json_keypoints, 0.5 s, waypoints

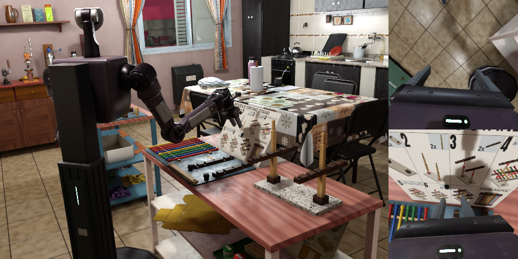R 569 -504 191, 42 -25 -87, -51 -86 -1, 36. L 386 462 65, 13 9 -99, 0 -100 -9, 110. Base. Camera -1305 -993 725, 89 35 -27, 35 -93 -5
{"right": {"points": [518.5, -474.7, 295.6, 583.9, -480.1, 191.2, 555.1, -528.4, 190.8]}, "left": {"points": [371.1, 451.6, 183.9, 386.5, 397.1, 59.7, 385.8, 526.6, 70.9]}, "base": [0.0, 0.0, 0.000]}

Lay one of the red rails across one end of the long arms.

{"right": {"points": [513.5, -313.0, 222.9, 552.2, -317.7, 107.7, 526.9, -349.0, 107.5]}, "left": {"points": [371.1, 452.2, 183.7, 386.5, 397.7, 59.5, 385.8, 527.3, 70.6]}}
